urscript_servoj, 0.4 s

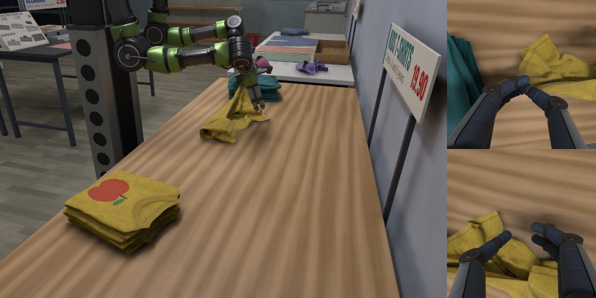R joints -13 3 94 49 -84 78, 521 -18 107, 30 21 -93, 31 -94 -12, 32, tips 0 -25 145, 12 24 147, -12 24 147. L joints 11 -16 118 47 -97 71, 414 180 126, 34 -10 -94, -15 -99 5, 0, tips 0 4 144, 12 4 144, -12 -6 146. Torso joints 727. Base. Camera 736 -1169 504, -26 85 -45, 96 29 0
servoj([-0.2194, 0.0583, 1.6488, 0.8482, -1.4618, 1.3692]) # right
rq_move(191) # right
set_thumb([0.000, -0.025, 0.145]) # right
set_index([0.012, 0.024, 0.147]) # right
set_middle([-0.012, 0.024, 0.147]) # right
servoj([0.1921, -0.2869, 2.0632, 0.8274, -1.6873, 1.2426]) # left
rq_move(255) # left
set_thumb([0.000, 0.004, 0.144]) # left
set_index([0.012, 0.004, 0.144]) # left
set_middle([-0.012, -0.006, 0.146]) # left
set_torso([0.727])
set_base([0.000, 0.000, 0.0000])

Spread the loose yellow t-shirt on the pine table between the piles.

servoj([-0.3593, 0.1815, 1.4544, 0.7618, -1.4060, 1.4084]) # right
set_thumb([0.000, -0.025, 0.146]) # right
set_thumb([0.000, -0.026, 0.123]) # left
set_index([0.012, 0.025, 0.131]) # left
set_middle([-0.012, 0.019, 0.132]) # left
set_base([0.000, 0.000, 0.0002])
